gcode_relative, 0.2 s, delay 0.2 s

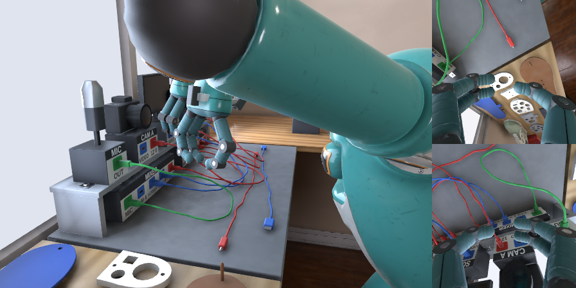R 493 20 173, 19 -3 -98, 29 96 3, 28, tips 0 -23 130, 12 22 130, -12 22 131. L 390 193 164, 11 15 -98, -82 57 0, 28, tips 0 23 130, 12 -21 130, -12 -22 131. Base. Camera 223 677 346, 27 -92 -27, -96 -27 -1

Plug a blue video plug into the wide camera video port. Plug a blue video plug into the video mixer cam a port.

T1 G91 G1 X-3.7 Y-46.5 Z-1.3 A-0.2 B0.1 C-6.9 S28.8
T2 G91 G1 X-4.2 Y-14.7 Z-0.3 A-0.1 B0.0 C7.8 S27.9
